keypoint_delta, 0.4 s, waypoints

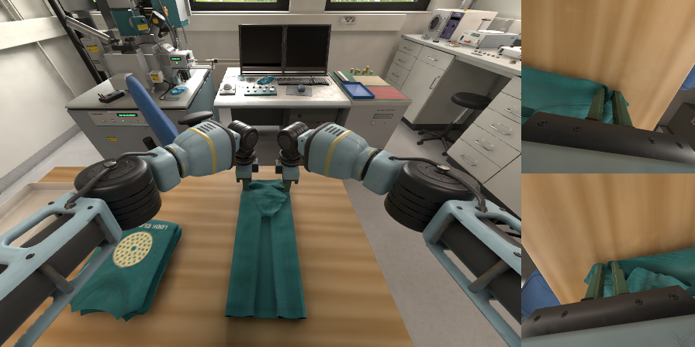R 93 499 439, 0 100 1, -1 1 -100, 15. L -51 499 445, 0 100 0, 0 0 100, 16. Base. Head 0 45. Camera 516, 0 70 71, 100 0 0

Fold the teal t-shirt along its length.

R500504496501500489501500507 L500504495499499490499500510 B500500500
